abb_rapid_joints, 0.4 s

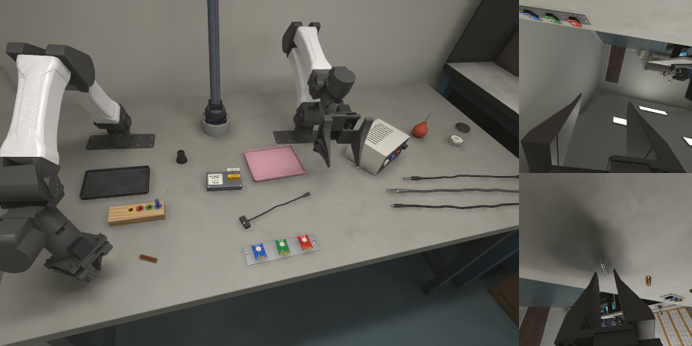R joints -4 32 87 46 66 -57, 506 -295 18, 26 39 -88, -84 55 -1, 27. L joints -4 -58 165 -8 83 -2, 342 301 151, 99 -5 -15, 5 100 2, 75. Camera 822 -47 646, -67 19 -72, 16 98 10
T_ROB_R: MoveAbsJ [-3.8,32.2,87.0,45.7,66.1,-57.4], vmax, fine, tool0;
T_ROB_R: g_MoveTo 26.6;
T_ROB_L: MoveAbsJ [-3.8,-58.1,164.9,-8.0,83.4,-2.3], vmax, fine, tool0;
T_ROB_L: g_MoveTo 75.0;

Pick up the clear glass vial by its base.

T_ROB_R: MoveAbsJ [-3.8,32.5,87.8,44.7,66.1,-57.4], vmax, fine, tool0;
